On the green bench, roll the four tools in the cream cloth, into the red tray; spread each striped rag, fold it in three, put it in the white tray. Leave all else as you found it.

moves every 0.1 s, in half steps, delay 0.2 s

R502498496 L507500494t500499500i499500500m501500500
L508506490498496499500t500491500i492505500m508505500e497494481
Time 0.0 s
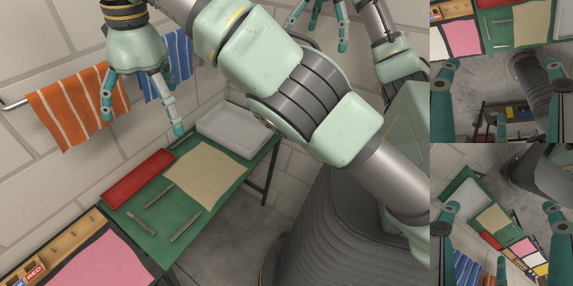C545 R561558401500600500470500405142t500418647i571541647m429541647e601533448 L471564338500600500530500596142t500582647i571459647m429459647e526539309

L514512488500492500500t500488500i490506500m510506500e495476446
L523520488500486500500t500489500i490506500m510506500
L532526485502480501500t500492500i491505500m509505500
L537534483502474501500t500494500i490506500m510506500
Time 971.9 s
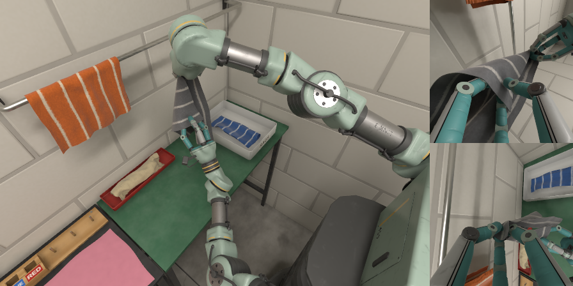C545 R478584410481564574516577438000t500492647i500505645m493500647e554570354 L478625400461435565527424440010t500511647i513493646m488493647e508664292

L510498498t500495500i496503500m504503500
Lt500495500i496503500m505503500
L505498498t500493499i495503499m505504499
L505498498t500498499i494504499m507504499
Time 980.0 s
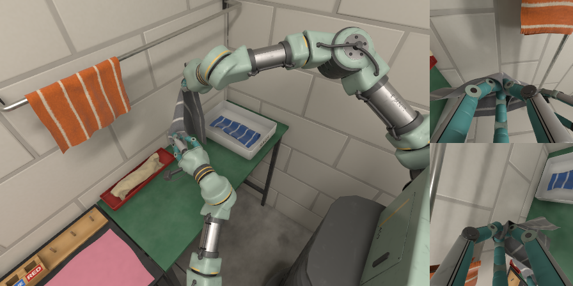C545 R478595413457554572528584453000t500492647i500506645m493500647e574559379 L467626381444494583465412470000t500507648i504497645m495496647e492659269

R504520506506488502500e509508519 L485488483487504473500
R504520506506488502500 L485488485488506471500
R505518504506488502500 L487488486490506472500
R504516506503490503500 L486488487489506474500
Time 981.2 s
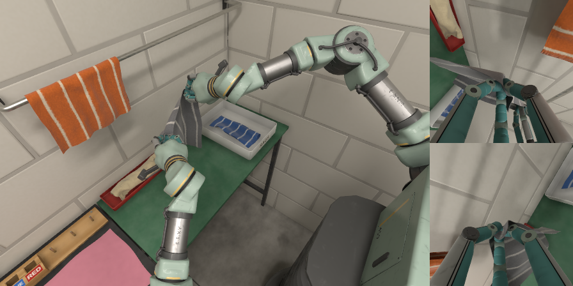C545 R478606415440547565532588465000t500492647i500506644m492500647e581563390 L458623377466530589424435493000t500507649i503498644m495496647e481637262

R503516508503490503500 L477486499496516474500i468519468
R503514508503490503500 L474484500495516476500
R503514508503490503500 L477484503497516477500
R503514508503490503500 L474486504497516477500
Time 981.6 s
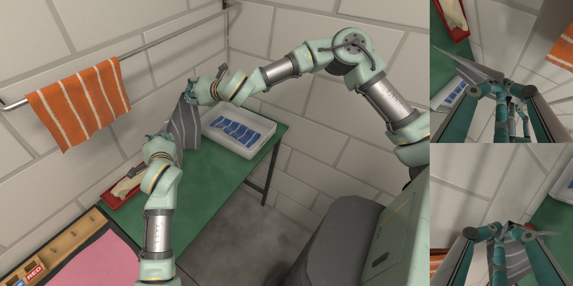C545 R477609416436545562532589468000t500492647i500506644m492500647e583565393 L454622377477536591416445501000t500508649i503497644m494496647e479630261

R501514507503490503500 L475486507497516477500
R501514507503490503500 L474484506497516477500
R501512507503492503500 L475486507496516479500
R502510505503492503500 L479486509497514481500
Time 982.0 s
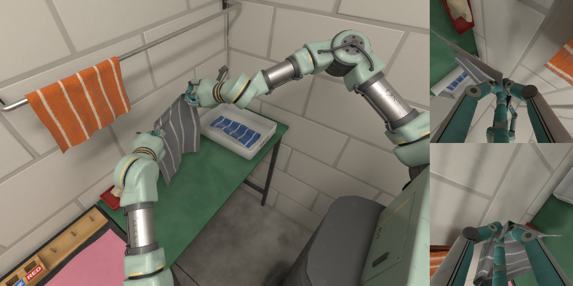C545 R477611418431543559532590472000t500492647i500506644m492500647e585568396 L450620378492540591410458510000t500507649i502497643m494496647e479625265

R502508505503494503500 L486488507498512484500
R504506506 L492490508498508488500
L495492502499504493500
R504500500500498500500
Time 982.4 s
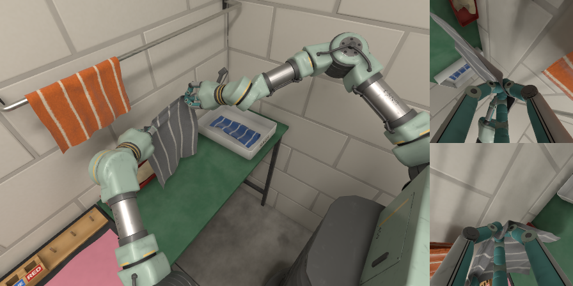C545 R476613418428541556532591475000t500492647i499506644m492500647e586570399 L446618380503541591407468518000t500507648i500497643m493497648e480621271

hold
hold
hold
hold
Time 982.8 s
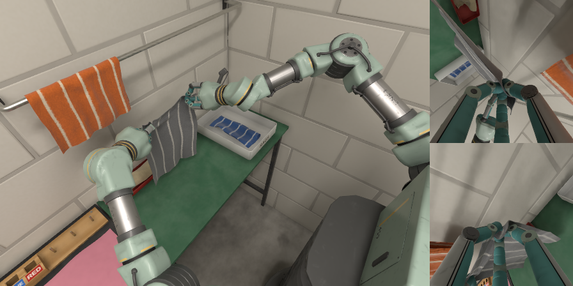C545 R476614418428541556532591475000t500492647i499506644m492500647e587571399 L446618380504542591407469519000t500507648i500497643m492497648e480620272

hold
hold
hold
hold
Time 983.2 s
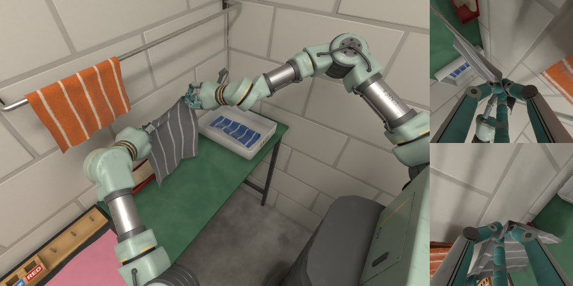C545 R476614419428541556532591475000t500492647i499506644m492500647e587571399 L446618380504542591407469519000t500507648i500497643m492497648e480620272

hold
hold
hold
hold
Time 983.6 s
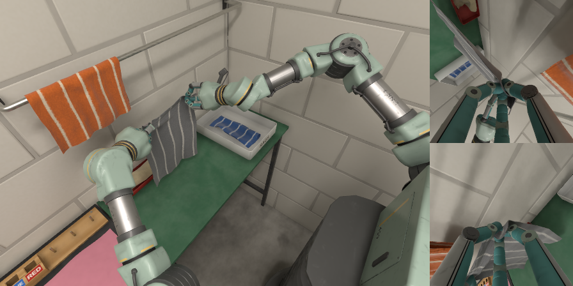C545 R476614419428541556532591475000t500492647i499506644m492500647e587571399 L446618380504542591407469519000t500507648i499496643m492497648e480620272

hold
hold
hold
Li473521470
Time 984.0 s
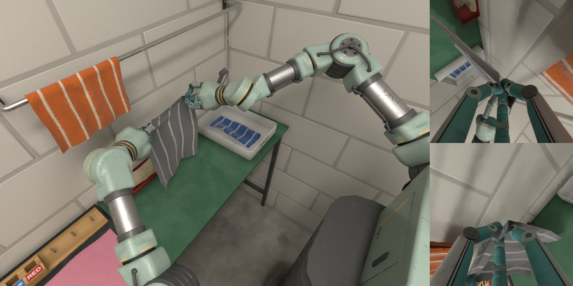C545 R476614419428541556532591475000t500492647i499506644m492500647e587571399 L446618380504542591407469519000t500506648i498496642m491498648e480620272

hold
hold
hold
hold
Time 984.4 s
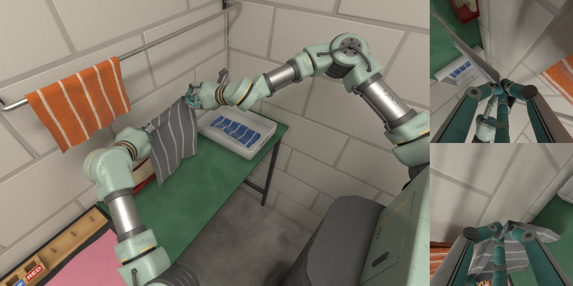C545 R476614419428541556532591475000t500492647i499506644m492500647e587571399 L446618380504542591407469519000t500506648i498496642m491498648e480620272

hold
hold
hold
hold
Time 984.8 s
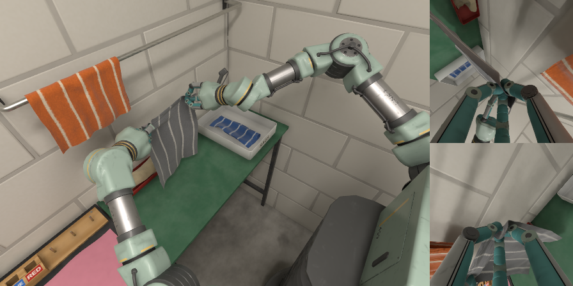C545 R476614419428541556532591475000t500492647i499506644m492500647e587571399 L446618380504542591407469519000t500506648i498496642m491498648e480620272

hold
hold
hold
hold
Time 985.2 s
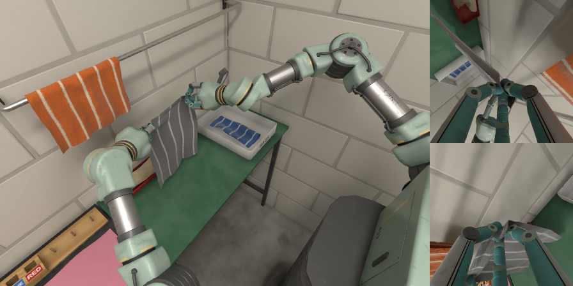C545 R476614419428541556532591475000t500492647i499506644m492500647e587571399 L446618380504542591407469519000t500506648i498496642m491498648e480620272

hold
hold
hold
hold
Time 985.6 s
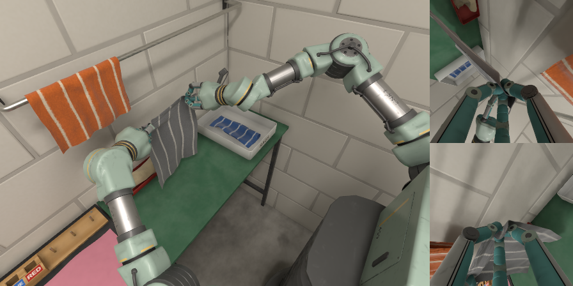C545 R476614419428541556532591475000t500492647i499506644m492500647e587571399 L446618380504542591407469519000t500506648i498496642m491498648e480620272

hold
R499500502 L502500501
R497502503 L500506504499498502500
R493508506501500503500 L499512508498496504500
R490512509 L495518511498496506500m541520459
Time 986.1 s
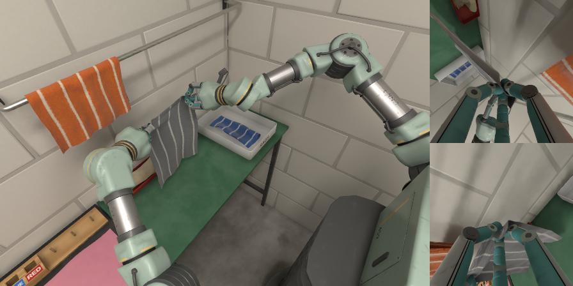C545 R476614419428541556532591475000t500492647i499506644m492500647e586571399 L446618380504542591407469518000t500506648i498496642m491498648e480620272

R487514510 L492520514498494506500t500465473
R484514513502500501500 L489520517496494505500
R482514512 L488520519496494505500
R480514516501500503500 L486516518495494507500
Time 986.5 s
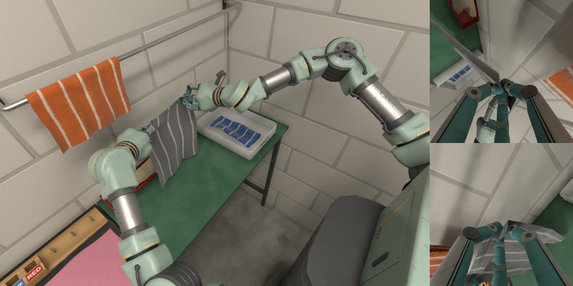C545 R473617421427540556531592475000t500492647i499506644m492500647e584574399 L444622383500543590407467516000t500506648i498496642m491498648e481621275

R480512516501500503500 L486514518497494507500
R480510517 L481510518497492507500
R474506520 L478506521497492507500
R472504521501500503500 L475504522497492507500
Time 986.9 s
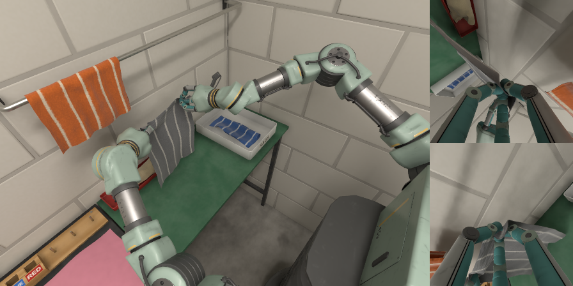C545 R470619424427539556531592476000t500492647i499506644m492500647e581578399 L440625386495546589408464514000t500506648i498496642m491498648e482620279

R472502521503500503500 L474502521497492507500
R476504520 L477504519497494507500
R484510513 L486508513500494506500
R493516506 L496516505
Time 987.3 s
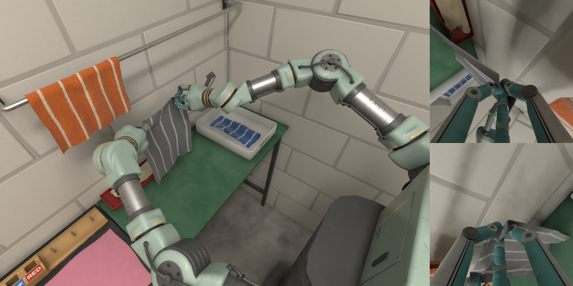C545 R464621428427538557530593477000t500492647i499506644m492500647e577581398 L435627391490547588409460510000t500506648i498496642m491498648e485617286

R502522501 L503522497498498504500
R506524496 L508524492499500502500
R513524490502500501500 L514522488
R521522485501500503500e504508506 L520520484500502500500
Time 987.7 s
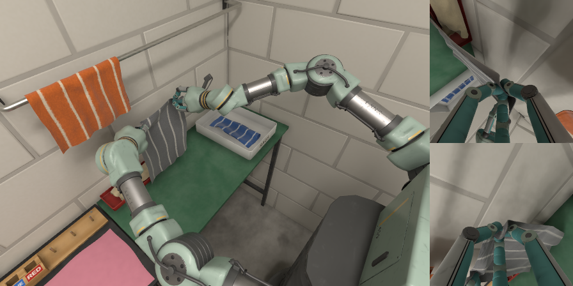C545 R463624429427537557529593477000t500492647i499506644m492500647e576584398 L434630391488547587409459510000t500506648i498496642m491498648e486619287

R527518481e507506509 L526518479500504500500
R531516478501500503500 L530518476
R531518478502500501500 L530516476501504503500
R528520479 L528518479501504503500
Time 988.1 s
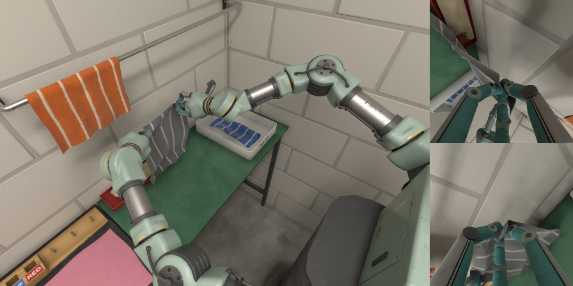C545 R467628426426536557528593478000t500492647i499506644m492500647e578585400 L437634389489547588410459511000t500506648i498496642m491498648e484624281

R526520480502500501500 L525518482501504503500
R523520481 L525520482501504503500
R524520484 L523520481501506503500
R524518484501500503500 L523520481
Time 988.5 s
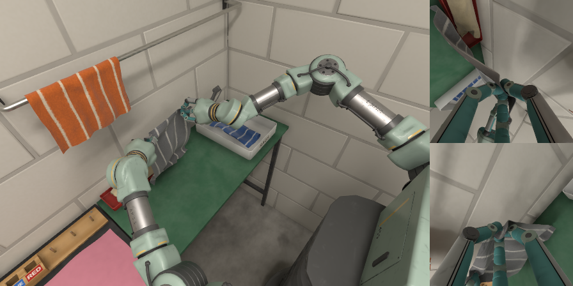C545 R471632423426535557528594478000t500492647i499506644m492500647e580586402 L441638386490546588410458512000t500506648i498496642m491498648e482629275

R525520482 L523518481501506503500
R523520481 L525518482500504504500
R523520481 L525520482500506504500
R522520483502500501500 L524520484
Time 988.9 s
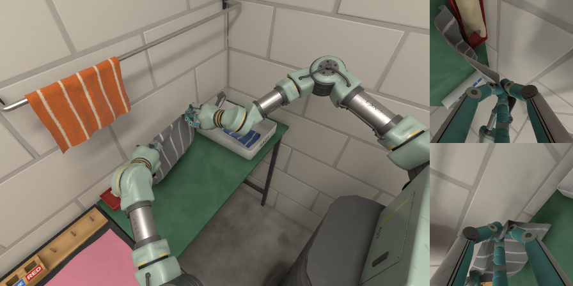C545 R474636420426534557527594479000t500492647i499506644m492500647e582588404 L445642383492546588411456515000t500506648i498496642m491498648e482634270

R522520483 L520520483501506503500
R524522484 L522520483501504503500
R524522484501500503500 L522520483500506504500
R522522483 L522522483500504504500
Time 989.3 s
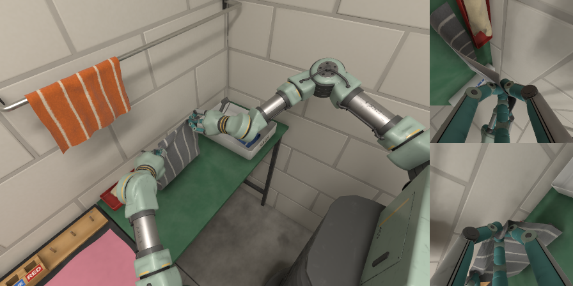C545 R478640417426534558527594480000t500492647i499506644m492500647e583590405 L448646380494545589413455517000t500506648i498496642m491498648e482637266

R522522483 L522522483500506504500e501516483
R522522483 L522522483
R522524483502500501500 L522522483501504503500
R522522483 L520522484500504504500
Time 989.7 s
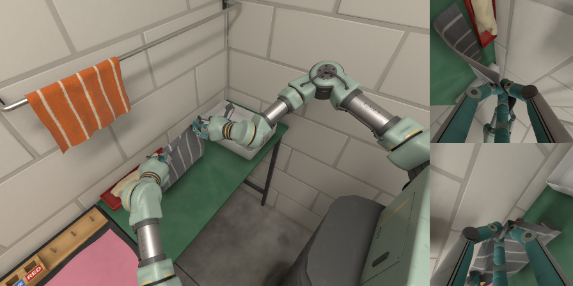C545 R481644414425533558526594480000t500492647i499506644m492500647e584594407 L452650378496545589414453520000t500506648i498496642m491498648e482641262

R521522485 L521522485500506504500
R521522485501500503500e496514500 L520522484500506504500
R521524485e496516500 L522522483501506503500
R522524483e496518500 L521522485501504503500
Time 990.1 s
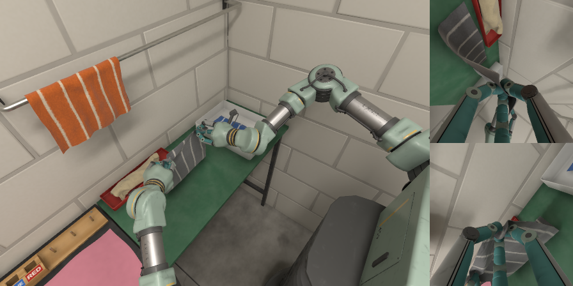C545 R485648412425532558525595481000t500492647i499506644m492500647e584597408 L455654375497545589416451522000t500506648i498496642m491498648e483644259

R520522484e500524504 L521522485501504503500
R518520488e500524504 L516518487501504503500
R515516491e497518501 L514516488501504503500
R514512493 L510510491
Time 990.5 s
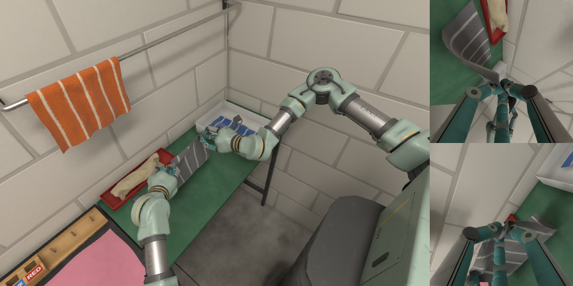C545 R488653409425531558525595481000t500492647i499506644m492500647e584600408 L458659372499544590417449524000t500506648i498496642m491498648e483647255

R509504495502500501500 L509506495
hold
R503498499
R503498499
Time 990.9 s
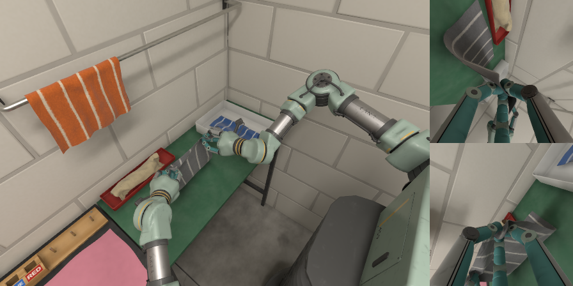C545 R489655409425531558525595481000t500492647i499506644m492500647e584601408 L459660372499544590418449524000t500506648i498496642m491498648e484649254

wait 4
R509504495499500502500 L509504495500502504500
R515512489501500503500 L515512491500504506500
R525524482 L522524483500504511500
R531532478503500503500 L529530478500506511500
R538540472503500503500 L535538474498506514500
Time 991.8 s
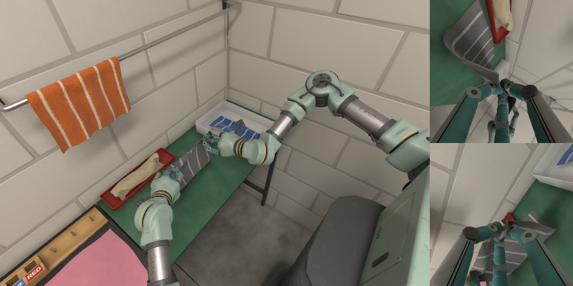C545 R491657407424530558524595482000t500492647i499506644m492500647e585603409 L461662371499544590419447526000t500506648i498496642m491498648e484650252

R539544469502500505500 L536540472498508514500
R541544470504500506500 L538542472499508517500
R541544470 L538542472499510517500
R540544471505500504500e499550497 L538540472499510517500
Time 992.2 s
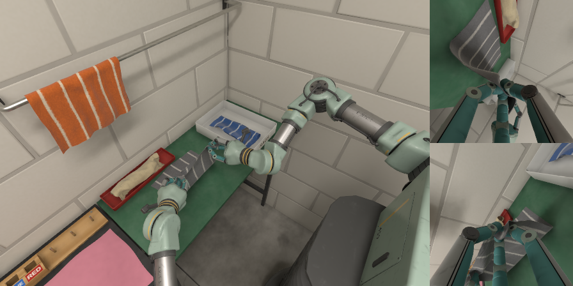C545 R497664402424527558521596483000t500492647i499506644m492500647e585612410 L466670366499545590425440529000t500506648i498496642m491498648e486655247

R538544471503500503500 L538538472499510517500
R538542472504500506500 L535534474499508517500
R536540472 L534532475499508517500
R535538474504502506500 L533528477499508517500
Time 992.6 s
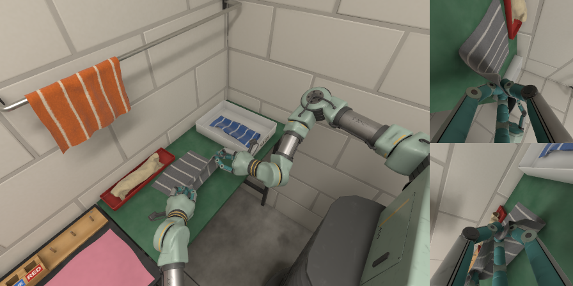C545 R502671398423525559520597485000t500492647i499506644m492500647e586621410 L471676362500545589432434533000t500506648i498496642m491498648e489659241

R534536475 L531528478499508517500
R534536475504500506500 L529524478499508519500
R533534477504500506500 L528522479498508521500
R531532478504500506500 L527518481497508523500i474521471
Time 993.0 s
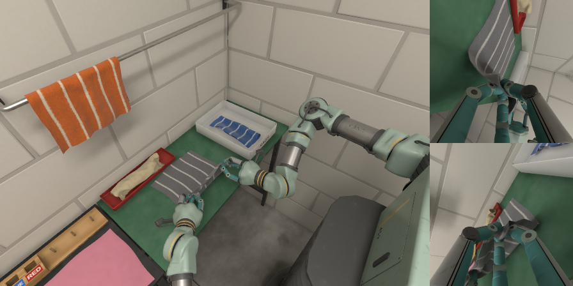C545 R508678394423521560517598487000t500492647i499506644m492500647e587631409 L477682358499545589441428536000t500507648i498496642m490497648e491662236

R530530480504500506500 L527516483497508523500
R528528479506500507500e505540489 L525514482496508524500
R527530481 L525516482498506525500
R528528479504500506500 L525514482498506525500
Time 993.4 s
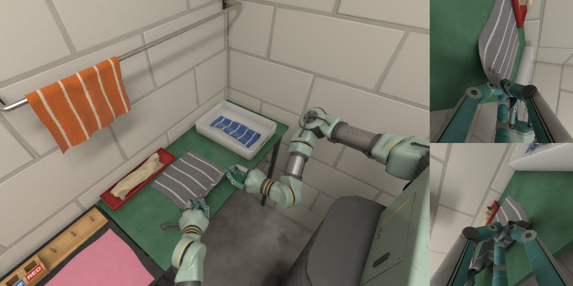C545 R514684390422517560513599489000t500492647i499506644m492500648e589640407 L481686355497546589454421540000t500506648i497495642m491498648e493664233

R527528481504500506500 L525514482499506523500
R528530479506500507500 L525512482496504524500
R527530481506500507500 L525514482496502524500i478523473m542517460
R527528481506500507500 L524514484497498523500
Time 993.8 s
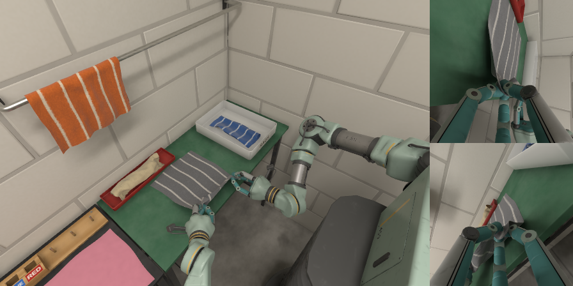C545 R518689387422513561510599491000t500492647i499506644m492500648e591647405 L484688352494547588466416542000t500504647i494494641m490501648e496667230

R527524483504500506500 L526514485498496521500
R521520487504500506500 L523510488497496516500t500468475
R515516489 L515506489499498513500t500474479i486522479m542511463
L509502493t500481484i492523484m531502475
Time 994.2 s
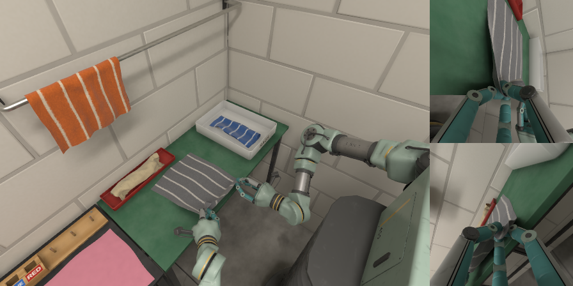C545 R522694384421509561507600495000t500492647i499506644m492500648e594654403 L488691349487547587477413543009t500494642i484493635m496513641e500671228

R505502498
L503498499499500502500i492524484
Lt500483485i492524485m533503472
hold
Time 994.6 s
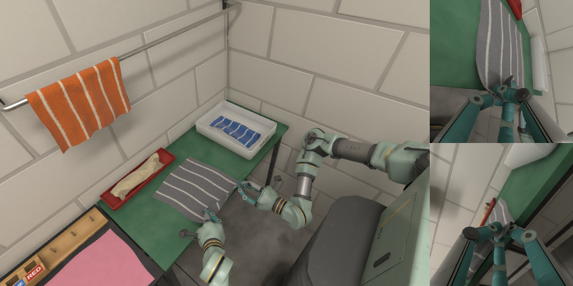C545 R523696383421507561505600495000t500492647i499506644m492500648e594656402 L490692348485547587480412543016t500489640i480492633m498515640e502673227

Lm534503471
Li492524484
hold
hold
R502496501
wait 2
Li496522487
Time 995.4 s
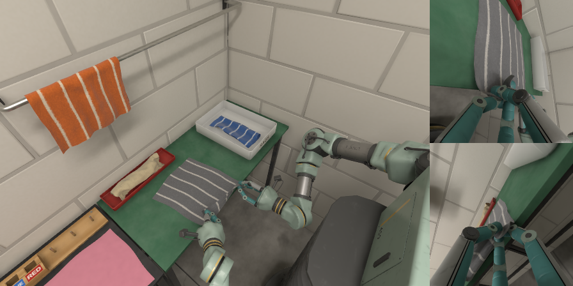C545 R523696383421507561505600495000t500492647i499506644m492500648e594656402 L490692348484547587480412544020t500487639i476494631m500516639e502673227

Lt500486487
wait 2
Rt500528479i472479470m537483464 Lt500490490i498519490m529502476
Rt500509491i491491489m518494484 Lt500506499i512509503m512494492
Rt500483499i518507501m489510498 Lt500533507i539496514m485480505
Rt500474500i531514502m477517499 Lt500547508i552487516m472468507
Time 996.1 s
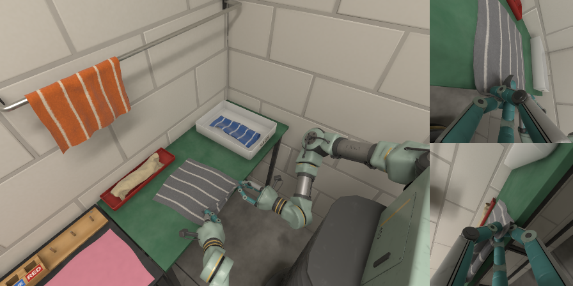C545 R523696383421507561505600495000t500492646i499506644m492499647e595656402 L490692348484547587480412544021t500487638i475495630m499517639e502673227

Rt500470501i537514504m474519500 Lt500552510i553484516m468462508
Rt500482501i523509503m481514501 Lt500536502i551485507m474467501
Rt500494501i509503501m493506501 Lt500520501i511499501m498492500
Rt500501501 Lt500520502i475517491m528514491
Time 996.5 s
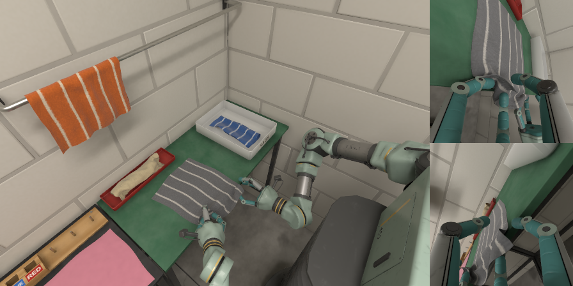C545 R523696383421507561505600495058t500463646i532518646m468517646e595656402 L490692348484547587481412544061t500540646i532482646m466481646e502673227

Rm501501501 Lt500527500i494502501m505503501
Lt500511499i504497501m495498501
Lt500494498i515491503
Lt500484499
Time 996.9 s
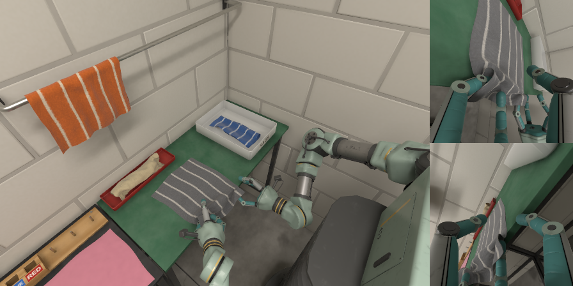C545 R523696383421507561505600495057t500464647i532518647m468518647e595656402 L489692348484547587481412544061t500563647i522488645m477487645e502673227

Lt500486500
Lt500488500
Lt500488500
Rm501500500 Lt500490498i486508496m514508496
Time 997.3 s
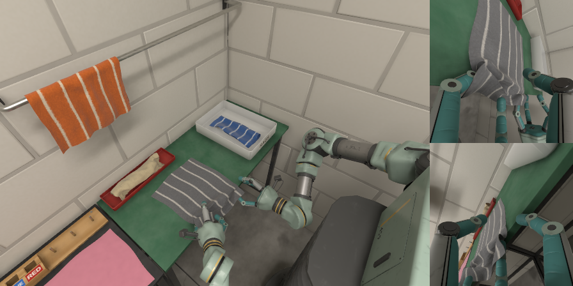C545 R523696383421507561505600495057t500464647i532518647m468518647e595656402 L489692348484547587481412544061t500546647i530483646m469482646e502673227

Lt500498500i501499500m500500501
Lt500496499i496502499m504503499
L503496499t500499501i507495502m493496502
hold
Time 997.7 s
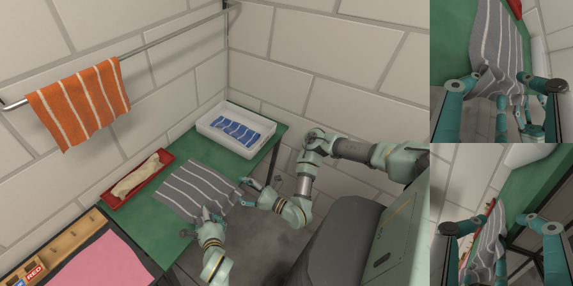C545 R523696383421507561505600495057t500464647i532518647m469518647e595656402 L489692348484547587481412544050t500538646i526485645m473485646e502673227

R503498499 Li505497501
R503500499 L503494499
hold
L501494498
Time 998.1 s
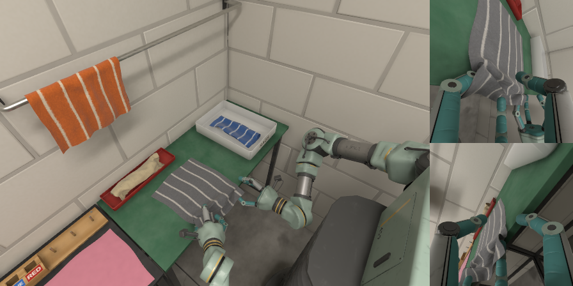C545 R523696383421507561505600495056t500464647i532518647m469518647e595656402 L490692348484547587481412544055t500536647i530482646m469482647e502672227

R503498499 L501494498
L502492496
R505498498
R505500498 L503492497
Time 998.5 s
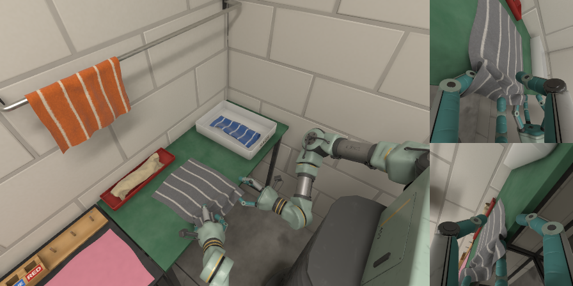C545 R523696383421507561505600495056t500464647i532518647m469518647e595656402 L490691348484547587481412544056t500536647i531482646m469482647e501672227

L503494497500498500500
R503500497 L502492494500496500500
R506502496 L502492490497494501500
R507504494502500501500 L504490486497494501500
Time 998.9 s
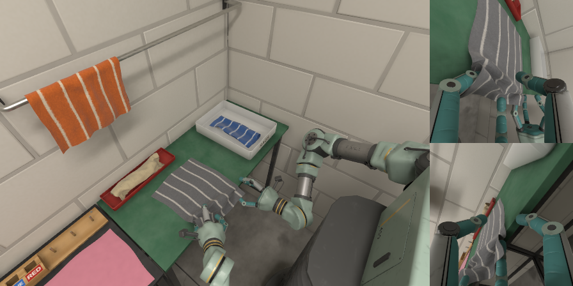C545 R524696383421507561505600495056t500464647i532518647m469518647e595657402 L490691347484547587480412544056t500536647i531482646m469482647e501672227

R509506493 L503490482497494501500
R509506493 L503490477497494501500e507506490
R511508494e497506497 L505490474497494501500
R512510492 L504488471497494501500
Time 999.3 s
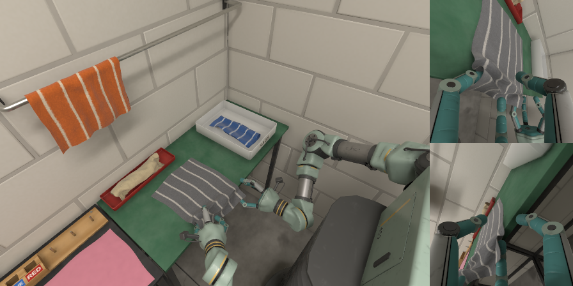C545 R525698381421506561505600496056t500464647i532518647m469518647e596658401 L490689344480548585479413544056t500536647i531482646m469482647e502673225

R513510490 L504486469497494501500
R513512490 L502486468497494501500
R512510492 L504490471497494501500
hold
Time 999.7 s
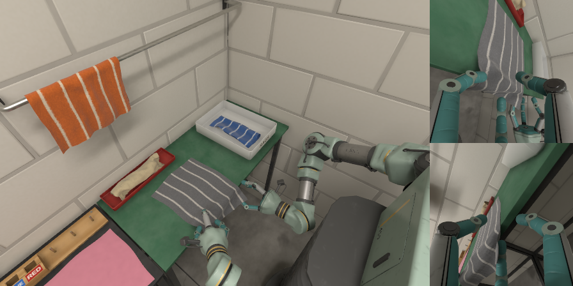C545 R527700380421507561505600496056t500464647i532518647m469518647e596660400 L490688339477549584478414545056t500536647i531482646m469482647e503673221

L503496493
hold
hold
hold
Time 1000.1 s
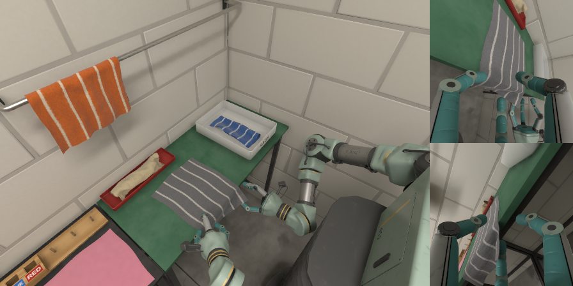C545 R527701380421506561505600496056t500464647i532518647m469518647e597661400 L490687337475550583477414545056t500536647i531482646m469482647e503672220

hold
hold
hold
hold
